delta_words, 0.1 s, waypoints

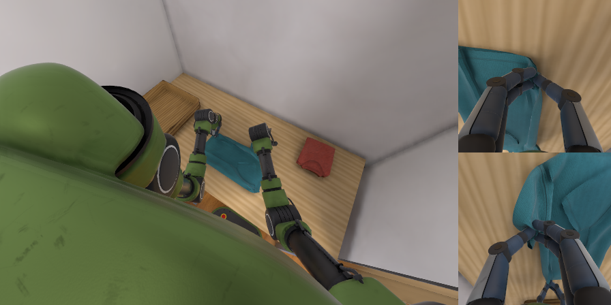R 165 765 425, -1 100 0, -55 0 -83, 0, tips 0 -7 146, 12 4 146, -12 4 146. L -80 812 550, 0 100 0, 55 0 83, 0, tips 0 6 145, 12 -6 145, -12 -8 146. Base. Camera 855, 0 89 45, 100 0 0

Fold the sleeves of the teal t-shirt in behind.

R left 14 up 11 near 21 tipaway 0t500526485i500482491m500482491 L left 5 up 3 near 7 tipaway 0 open 1t500475485i500516492m500517492
